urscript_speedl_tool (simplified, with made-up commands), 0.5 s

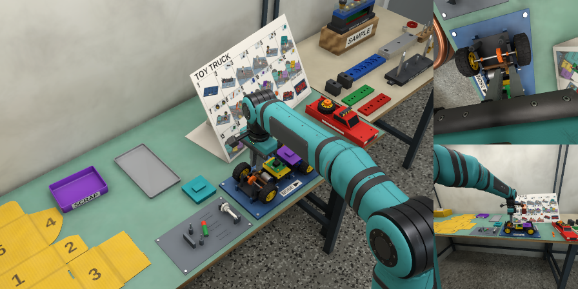R 113 1006 954, 0 100 0, -65 0 76, 14. Camera 1098, -1 70 72, 100 1 0

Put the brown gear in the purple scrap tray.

speedl(in_tool([0.004, 0.000, 0.046, 0.00, 0.00, 0.00]), a=5)
rq_move(223)
